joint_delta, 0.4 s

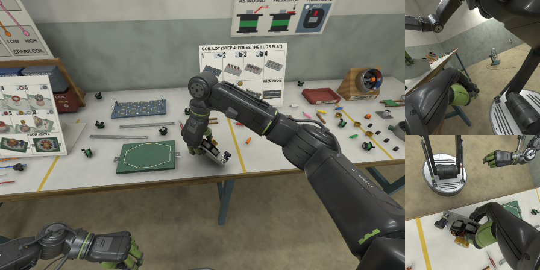R joints 70 13 -64 74 75 -101 -76, 508 -57 902, 30 -34 -89, -60 67 -45, 26, tips 15 26 124, 24 67 125, 7 67 125, -10 43 56, -22 42 51. L joints 19 70 -68 109 -45 47 85, 206 173 750, -27 -43 -86, -8 90 -42, 0, tips 15 -44 124, 24 -50 125, 6 -50 124, -10 -43 56, -22 -42 51. Torso joints 404. Base. Head -6 46. Camera 103 -6 1375, 69 -7 -72, -10 -100 0

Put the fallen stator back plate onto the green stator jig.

R498507469566473492462485t503532488i497484495m499486495r500500500l501499501 Lt501488495i498507497m500504498r500500500l500500500 B500500500 E500500
